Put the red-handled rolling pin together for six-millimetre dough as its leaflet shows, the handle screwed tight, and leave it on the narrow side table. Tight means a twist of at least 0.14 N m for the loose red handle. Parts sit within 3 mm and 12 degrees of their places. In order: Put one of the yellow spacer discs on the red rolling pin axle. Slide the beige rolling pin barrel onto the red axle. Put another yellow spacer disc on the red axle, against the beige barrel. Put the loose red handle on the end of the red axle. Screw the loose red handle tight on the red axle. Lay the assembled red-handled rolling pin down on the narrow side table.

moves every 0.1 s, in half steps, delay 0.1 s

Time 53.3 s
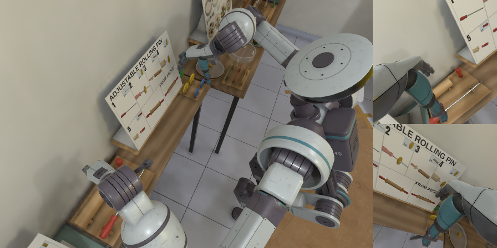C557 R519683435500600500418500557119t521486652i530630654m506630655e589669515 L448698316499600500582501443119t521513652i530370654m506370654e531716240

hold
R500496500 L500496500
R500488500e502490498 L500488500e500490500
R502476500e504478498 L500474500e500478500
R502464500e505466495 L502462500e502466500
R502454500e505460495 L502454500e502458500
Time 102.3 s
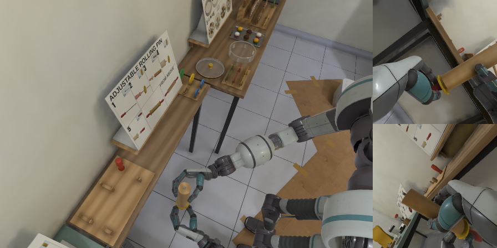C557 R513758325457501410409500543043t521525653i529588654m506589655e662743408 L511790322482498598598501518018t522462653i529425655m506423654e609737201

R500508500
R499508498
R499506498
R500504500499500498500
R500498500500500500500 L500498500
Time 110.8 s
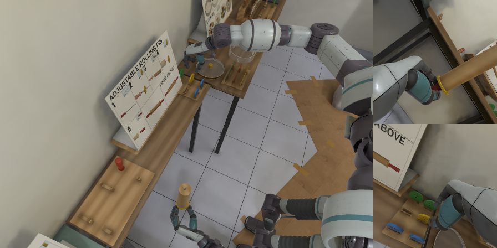C557 R522722486500600500409500542019t521531653i523585655m508554593e661661475 L511790322482497598598500518018t521462653i529426655m506423655e609737201

hold
hold
hold
R502512499t500505500i501496500
R502526499t500506500i501495500
R502544499t500506500i501495500
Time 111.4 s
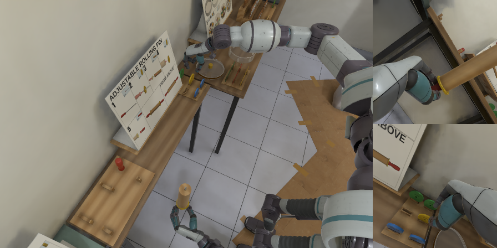C557 R522725486500600500409500542013t522535653i523582655m508554593e661662475 L511790322482497598598500518018t521462653i529426655m506423655e609737201

R501552502t500505500i500495500
R503552501t500504500i500495500e497510497
R502538499t500504500i500495500
R500520500t500504500i501495500
Rt500504500i501495500
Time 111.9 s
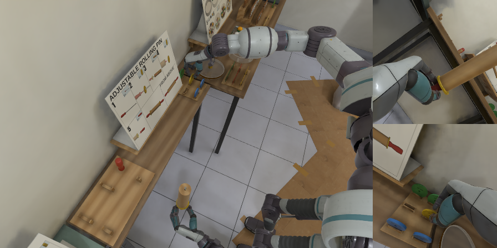C557 R522735486500600500409500542004t522541653i524575655m508554593e660664474 L511790322482497598598500518018t522462653i529426655m506423655e608737201

Rt500504500i501495500
Rt499504500i500495500
Rt499505500i500495500
Rt500505500i501495500
Rt501503499i501496499m500500499
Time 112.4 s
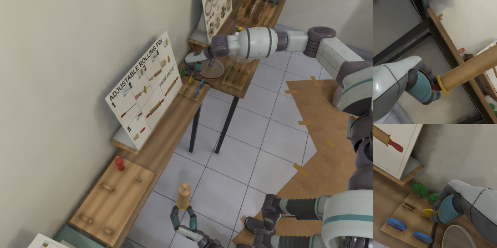C557 R522735486500600500409500542000t521546654i524569656m508554593e660664474 L511790322482497598598500518018t521462653i529426655m506423655e608737201

Rt501507497i501492497m500500496
Rt501510496i501489495
Ri501490496m500500496
Rt501511497i502489497m501500496
Rm501500496
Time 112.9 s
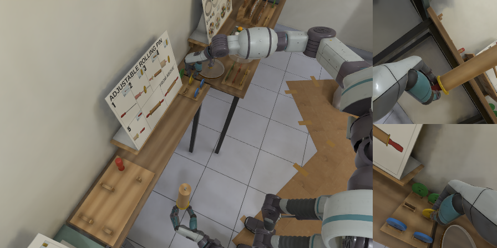C557 R522736486500600500409500542000t521547653i525568655m508554588e660664474 L511791322482497598598500518018t521462653i529426655m506423655e608737201

Ri502489496m500500496
hold
Rm500500496
hold
R502498499m500500496
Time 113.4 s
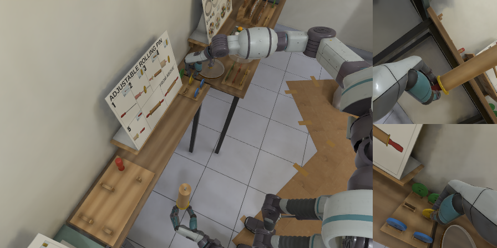C557 R522735486500600500409500542000t521547653i525568655m509554582e660664474 L511791322482497598598500518018t521462653i529426655m506423655e608737201

R502488499
R500474500m500501498
R500454500
R502438499
R503428497500498500500
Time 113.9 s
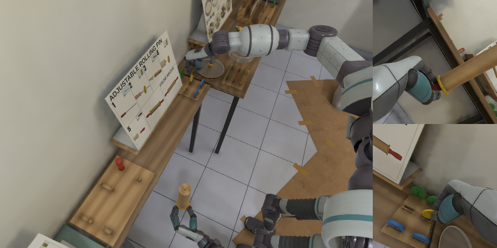C557 R522729486500600500409500542000t521547653i525568655m509555579e661663474 L511791322482497598598500518018t521462653i529426655m506423655e609737201

R507430491499496503500
R522440473498492507500
R539452453498486513500
R556462434498480520500
R565470420495476523500
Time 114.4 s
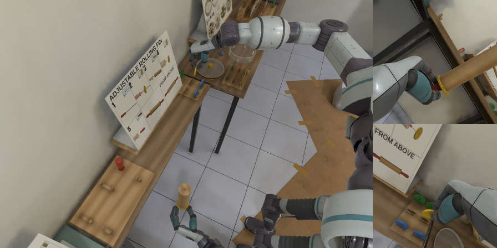C557 R527714480493600500407494536000t521547653i525568655m509555579e668656475 L511791322482497598598500518018t521462653i529426655m506423655e608737201

R570474414494474525500
R565478414494474525500t503511497m500501500
R551482410492474526500
R535490405492474526500
R514498400490474527500
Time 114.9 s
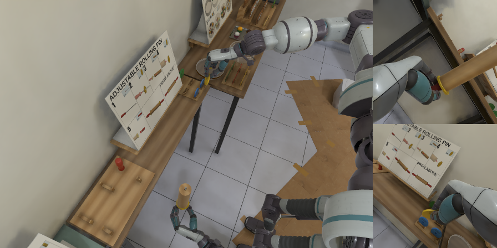C557 R542707457472596493405473515000t521547653i525568655m509556579e692643472 L511790322482497598598500518018t521462653i529426655m506423655e608737201

R499504394490474527500
R491508395490476527500
R490508398490476527500
R491506414491480524500
R493504431493486517500e488528502
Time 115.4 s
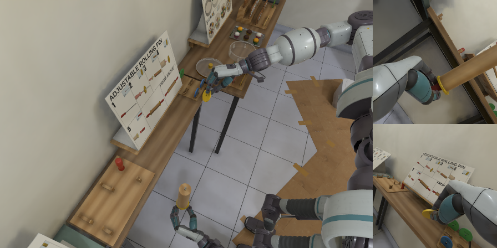C557 R540707430454586478412452498000t521547653i525568655m509556579e694643472 L511791322482497598598500518018t521462653i529426655m506423655e608737201

R495504443494490515500e492528501
R494502447494490515500
R496506446494490515500
R494506447494490515500
R494502447494490515500
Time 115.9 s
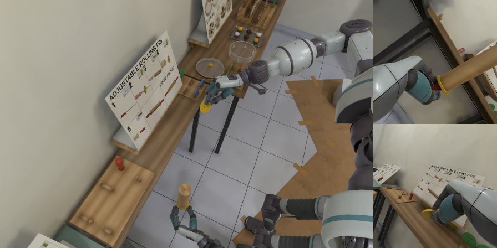C557 R538708415445578470420441492000t521547653i525568655m509556579e693653471 L511791322482497598598500518018t521462653i529426655m506423655e609737201

R494502447494490515500
R492504433494490519500
R488506411493488523500
R489508394493488528500
R487506388492488530500
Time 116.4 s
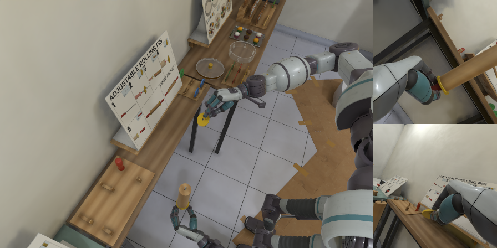C557 R536709396437566460432428488000t521547653i525568655m509556579e692676465 L511791322482497598598500518018t521462653i529426655m506423655e609737201

R487508388491488529500
R485508389491488529500e480644405
R487508388493490530500t504511497e479640391
R487510388493492530500e480632380
R487506388493492530500
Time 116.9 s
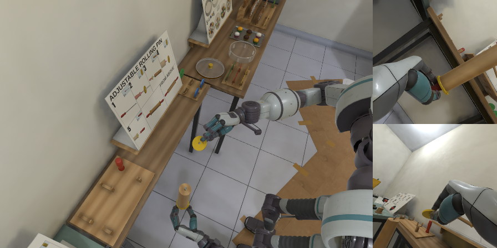C557 R532710366426545450454412488000t521547653i525568655m509556579e688714442 L511791322482497598598500518018t521462653i529426655m506423655e609737201

R485508389493494530500
R484510393495494527500
R484514398494494525500
R480518418496496520500
R473528441498498513500
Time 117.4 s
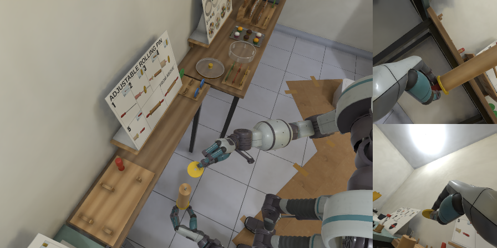C557 R527711338420523444478403491000t522547653i525568655m509556579e681740410 L511790322482497598598500518018t521462653i529426655m506423655e609737201

R470532464499498509500
R470536474498498507500
R475530483499498504500
R481522488
R490512495
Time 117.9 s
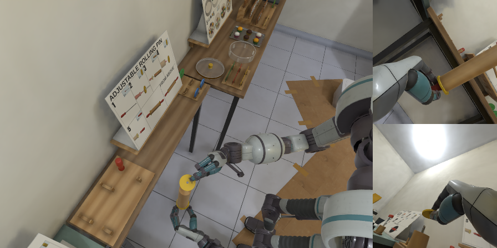C557 R520719330419516443486401492000t522547653i525568655m509556579e674747394 L511791322482497598598500518018t521462653i529426655m506423655e609737201

hold
R500500500
hold
hold
hold
R501506497495500498500
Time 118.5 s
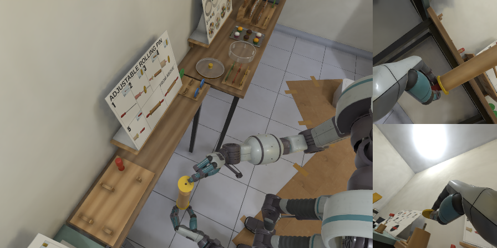C557 R519720329419517443485401491000t522547653i525568655m509556579e672748393 L511791322482497598598500518018t521462653i529426655m506423655e609737201

R501514496488502496500
R502522493483504495500
R502524493483504495500
R501520496
R499514498
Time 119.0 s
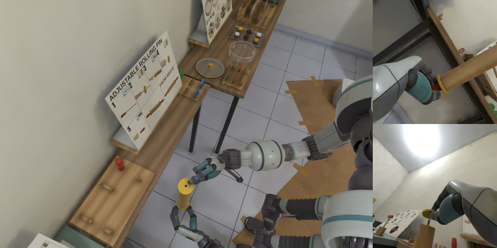C557 R519724328419514443482402503000t522547653i525568655m509556579e675749385 L511790322482497598598500518018t521462653i529426655m506423655e609737201

hold
R500502500
hold
hold
hold
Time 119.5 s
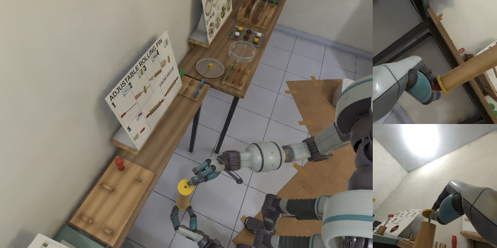C557 R519725328419514443482402503000t522547653i525568655m509556579e675750383 L511790322482497598598500518018t521462653i529426655m506423655e609737201

R500502500
R500506500
R500510500
R501510502e502502493
R501512502e502502493
R500512500e502502495
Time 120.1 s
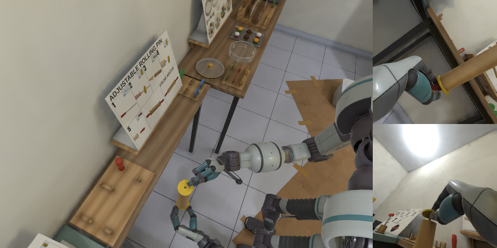C557 R519727328419513443482402503000t522547653i525568655m509556579e675750382 L511791322482497598598500518018t521462653i529426655m506423655e609737201

R500510500e501500496
R500510500e501500496
R500498500 L500498500
hold
hold
